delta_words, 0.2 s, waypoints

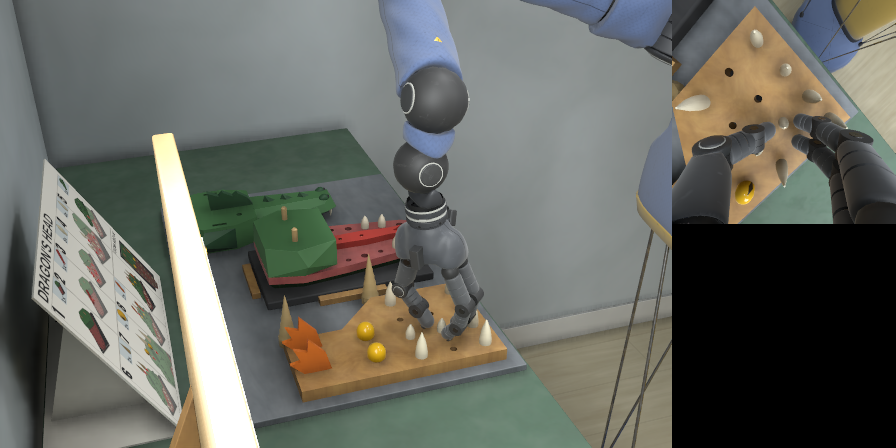R 136 751 1028, 13 99 -1, 83 -11 -54, 22, tips 0 -23 176, 15 22 178, -15 21 178. Base. Camera 809, -2 49 87, 100 3 0

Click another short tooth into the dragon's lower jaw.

R left 2 down 1 tipaway 0 close 5t500504500i500496500m500496500 B500500500
